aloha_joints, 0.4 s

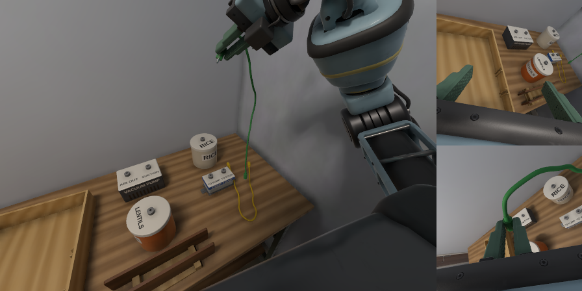R joints 92 39 -33 115 -109 100 79, 464 -182 565, 72 37 -58, -4 -82 -57, 13. L joints -25 37 65 135 -81 80 -9, 270 433 308, 73 -46 -51, -36 -89 30, 110. Torso joints 519. Base. Head -20 39. Camera 89 -29 635, 73 -27 -63, -34 -94 0
[-0.430, 0.647, 1.135, 2.354, -1.406, 1.394, -0.152, 1.00, 1.612, 0.675, -0.579, 1.999, -1.907, 1.741, 1.376, 0.12, 0.519, 0.000, 0.000, 0.000, -0.350, 0.679]

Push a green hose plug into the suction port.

[-0.430, 0.647, 1.135, 2.353, -1.406, 1.394, -0.153, 1.00, 1.613, 0.674, -0.580, 1.999, -1.908, 1.741, 1.375, 0.00, 0.519, 0.000, 0.000, 0.000, -0.350, 0.679]
